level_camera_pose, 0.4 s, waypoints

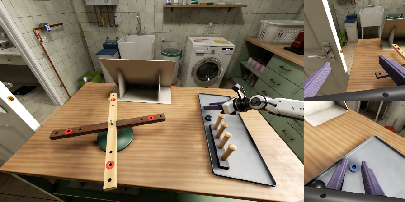R 340 478 537, -36 66 66, 87 -1 49, 36. L -492 171 159, -11 42 90, 99 0 13, 128. Base. Camera 502, 0 63 78, 100 0 0
R585619384464566566587499549036 L377543290489542590599500513128 B500500500

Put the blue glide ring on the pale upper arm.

R585619384464566566587499549000 L377543290489542590599500512128 B499500500
